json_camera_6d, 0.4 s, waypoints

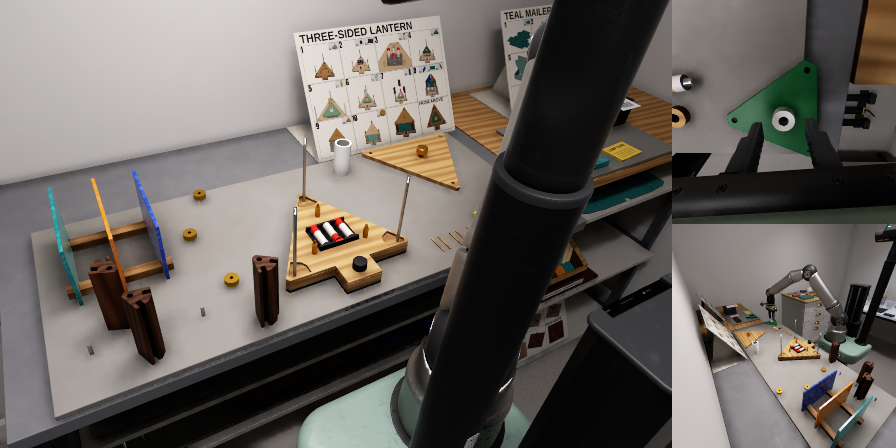R 453 -72 1078, -6 78 63, 83 -32 47, 43. Base. Camera 660, 6 -77 -63
{"arm": {"position": [0.453, -0.072, 1.078], "rotation": [-0.562, -0.546, 0.622, 0.826, -0.319, 0.466], "gripper": 0.043}, "base": [0.000, 0.000, 0.000]}

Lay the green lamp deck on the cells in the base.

{"arm": {"position": [0.451, -0.049, 1.095], "rotation": [-0.562, -0.545, 0.622, 0.826, -0.318, 0.466], "gripper": 0.043}, "base": [0.000, 0.000, 0.000]}
